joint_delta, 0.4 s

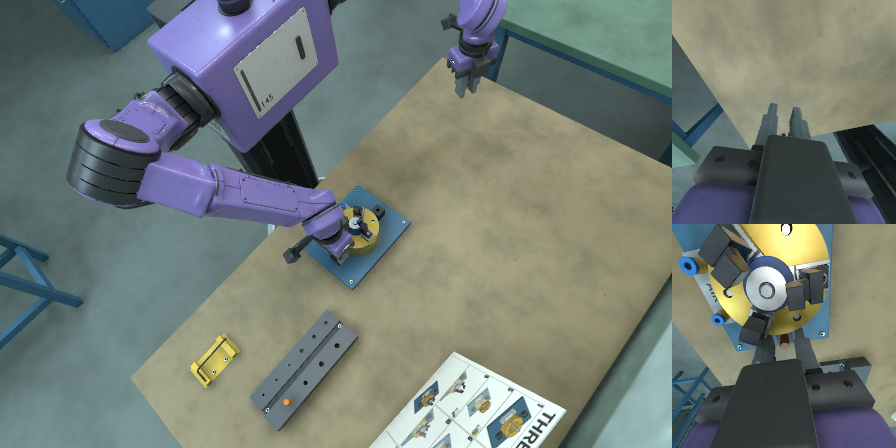R joints 137 26 23 123 -53 -44 -19, 406 -188 58, 0 0 -100, 100 0 0, 30. L joints 160 53 9 126 -49 -69 32, 401 309 131, 0 0 -100, -46 -89 0, 20. Torso joints 790. Base. Camera 715 -342 898, -38 22 -90, 74 66 -15

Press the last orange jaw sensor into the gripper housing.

R596554523518601386476500 L501500499500500499500500 B500500500
